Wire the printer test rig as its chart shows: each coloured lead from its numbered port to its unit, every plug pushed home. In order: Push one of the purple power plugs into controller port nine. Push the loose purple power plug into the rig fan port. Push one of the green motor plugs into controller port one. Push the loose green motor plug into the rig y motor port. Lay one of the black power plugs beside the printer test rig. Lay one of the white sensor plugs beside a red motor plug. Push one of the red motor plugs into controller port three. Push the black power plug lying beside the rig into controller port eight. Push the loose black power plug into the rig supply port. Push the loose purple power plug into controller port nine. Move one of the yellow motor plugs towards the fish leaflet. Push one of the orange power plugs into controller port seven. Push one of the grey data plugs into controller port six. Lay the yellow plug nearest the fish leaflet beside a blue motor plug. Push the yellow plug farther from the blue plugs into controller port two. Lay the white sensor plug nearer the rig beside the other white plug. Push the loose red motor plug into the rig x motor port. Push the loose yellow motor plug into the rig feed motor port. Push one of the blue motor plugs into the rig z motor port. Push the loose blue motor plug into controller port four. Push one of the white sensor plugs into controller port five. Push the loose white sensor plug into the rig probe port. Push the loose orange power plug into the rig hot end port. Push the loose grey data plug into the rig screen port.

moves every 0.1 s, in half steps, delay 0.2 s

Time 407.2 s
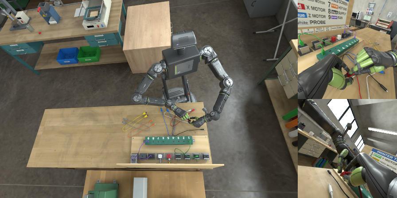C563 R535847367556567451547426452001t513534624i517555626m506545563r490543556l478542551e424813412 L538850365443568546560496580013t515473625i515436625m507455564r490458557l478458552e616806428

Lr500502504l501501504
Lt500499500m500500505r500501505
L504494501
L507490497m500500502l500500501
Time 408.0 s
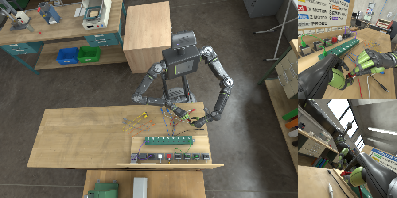C563 R535847367556567451547426452001t513534624i517555626m506545563r490543556l478542551e424813412 L541846363443568546560496580013t515473625i515433625m506457573r490460566l478461559e617804427

R461470508510514510500e478456497 L589458512484478501500
R455464509513522515500 L596464528482476500500e595480573
R451464508515524517500 L597472536484476499500
R449466508519524518500 L595474536484476499500
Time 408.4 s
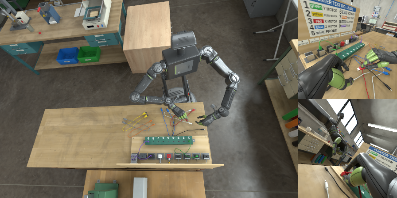C563 R527842367545574450546433442001t513534624i517555626m506545563r490543556l478542551e420805412 L558838364438572530548505588013t515473625i515433625m506457574r490460566l478461559e633800438

R448466505519526518500 L593476534484476499500
R448466505519526518500 L593476534484476497500
R446470505519526516500 L593476536487476495500
R442478502520524514500 L593474536485476495500e543476589
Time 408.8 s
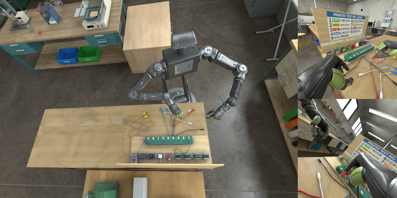C563 R517837369528584454543446428001t513534624i517555626m506545563r490543556l478542551e417798412 L576834369435575512534514593013t515473625i515433625m506457574r490460566l478461559e645798452

R440486502521524515500 L593474536485476495500e537472589
R439490500521526515500 L591474535487476495500e528474583
R439492498522526513500 L591476535487476495500e521476584
R438494493522524511500 L591476535487476493500
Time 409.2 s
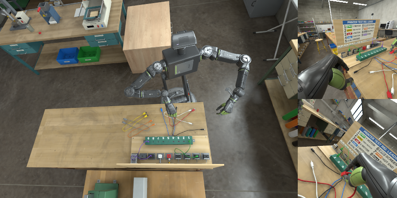C563 R504833369511593464533462414001t513534624i517555626m506545563r490543556l478542551e413792414 L597829376438578492517524596013t515473625i515433625m506457574r490460566l478461559e655793472

R439494489524524511500 L591476535488476491500
R438496485524524511500 L589474535488476491500
R439498479525524509500 L589476533488474491500
R443500472525524509500 L589476533488474491500
